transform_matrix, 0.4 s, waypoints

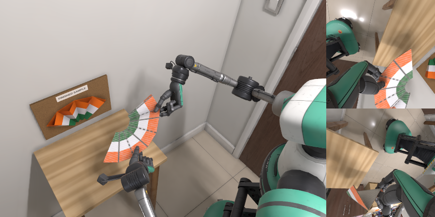R 565 -50 271, 40 87 -30, -55 -4 -84, 0, tips 14 41 124, 23 50 125, 6 51 125, -10 43 56, -22 42 50. L 558 118 223, 48 -87 -11, 20 -2 98, 0, tips 16 -43 124, 22 -54 125, 7 -52 125, -10 -43 56, -22 -42 51. Base. Camera 292 558 1002, 26 -63 -73, -90 -44 6
right matrix: 0.737 -0.547 0.396 0.565 -0.495 -0.039 0.868 -0.050 -0.459 -0.836 -0.299 0.271; gripper: 0.000; thumb: 0.014 0.041 0.124; index: 0.023 0.050 0.125; middle: 0.006 0.051 0.125; ring: -0.010 0.043 0.056; little: -0.022 0.042 0.050
left matrix: 0.853 0.195 0.484 0.558 0.497 -0.021 -0.867 0.118 -0.160 0.980 -0.115 0.223; gripper: 0.000; thumb: 0.016 -0.043 0.124; index: 0.022 -0.054 0.125; middle: 0.007 -0.052 0.125; ring: -0.010 -0.043 0.056; little: -0.022 -0.042 0.051
base: 0.000 0.000 0.000

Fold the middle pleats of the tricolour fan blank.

right matrix: 0.752 -0.496 0.434 0.557 -0.556 -0.123 0.822 -0.036 -0.354 -0.860 -0.368 0.271; thumb: 0.018 0.073 0.107; index: 0.018 0.031 0.116; middle: 0.005 0.037 0.117; ring: -0.011 0.042 0.056; little: -0.021 0.042 0.050
left matrix: 0.850 0.258 0.460 0.560 0.513 -0.197 -0.836 0.117 -0.125 0.946 -0.300 0.249; thumb: 0.017 -0.076 0.106; index: 0.019 -0.037 0.117; middle: 0.005 -0.035 0.114; ring: -0.010 -0.044 0.056; little: -0.022 -0.042 0.050
base: 0.000 -0.001 0.001
